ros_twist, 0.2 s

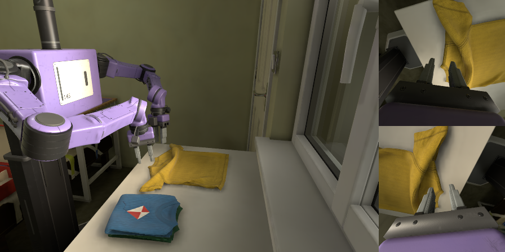R 395 -13 833, 6 13 -99, -91 -40 -11, 36. L 394 173 834, 7 -13 -99, 91 -40 11, 36. Base. Camera 723 -786 1258, -18 93 -33, 98 20 1

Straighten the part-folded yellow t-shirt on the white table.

right_twist: {linear: {x: 0.002, y: 0.051, z: -0.051}, angular: {x: 0.02, y: 0.05, z: -0.54}}
right_gripper: {position: 0.036}
left_twist: {linear: {x: 0.009, y: -0.042, z: -0.048}, angular: {x: -0.02, y: 0.05, z: 0.54}}
left_gripper: {position: 0.036}
cmd_vel: {linear: {x: 0.000, y: 0.000}, angular: {z: 0.00}}
